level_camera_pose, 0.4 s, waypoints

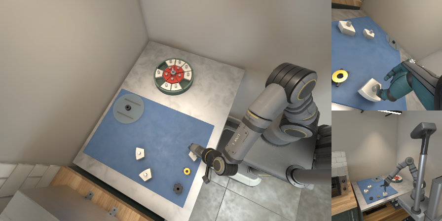R 56 776 84, 0 100 0, -71 0 70, 16, tips 13 20 105, 13 59 105, 5 37 62. Base. Camera 855, -10 93 36, 99 10 0
R514694271500600500429500570016t500500500i500500500m500500500 B500500500

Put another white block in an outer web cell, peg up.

R514701271500600500429500570008t500506500i500496500
